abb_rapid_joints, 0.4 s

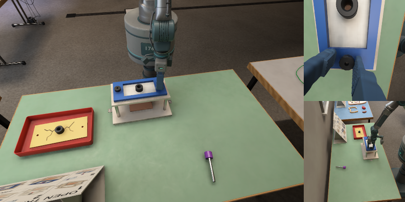R joints -1 35 118 1 26 -81, 502 10 156, 0 1 -100, -99 15 0, 39. Torso joints 251. Base. Camera 1069 -74 695, -64 5 -77, 7 100 1
MoveAbsJ [-1.1,35.4,118.5,0.7,25.8,-81.2], vmax, fine, tool0;
g_MoveTo 38.5;
Set_torso [250.7];
Set_base [0.0,0.0,0.0];

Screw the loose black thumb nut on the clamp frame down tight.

MoveAbsJ [-2.1,35.9,117.2,0.4,26.6,-39.6], vmax, fine, tool0;
g_MoveTo 0.0;
